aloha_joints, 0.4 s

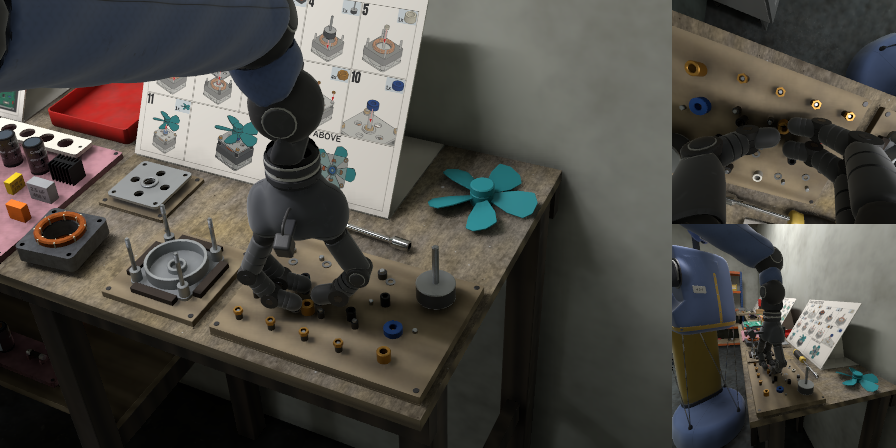R joints 114 22 -125 102 -61 16 4, 770 -90 13, -1 -1 -100, -96 29 1, 5, tips 0 -16 159, 15 14 161, -15 9 159. Torso joints 575. Camera 787 -917 766, 2 79 -62, 99 -9 -7
[1.983, 0.389, -2.182, 1.776, -1.071, 0.285, 0.066, 0.03, 0.000, -0.016, 0.159, 0.015, 0.014, 0.161, -0.015, 0.009, 0.159, 0.575]

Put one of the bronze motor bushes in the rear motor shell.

[1.991, 0.391, -2.177, 1.778, -1.078, 0.293, 0.066, 0.00, 0.000, -0.013, 0.158, 0.015, 0.009, 0.159, -0.015, 0.008, 0.159, 0.575]
